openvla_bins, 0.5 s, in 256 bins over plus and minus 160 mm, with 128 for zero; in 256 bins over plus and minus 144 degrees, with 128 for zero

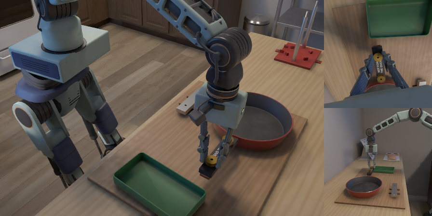R 120 115 759, -1 80 60, -89 -28 36, 28. Camera 642, 1 -80 -60

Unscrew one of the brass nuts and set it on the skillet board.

128 129 128 129 83 95 33
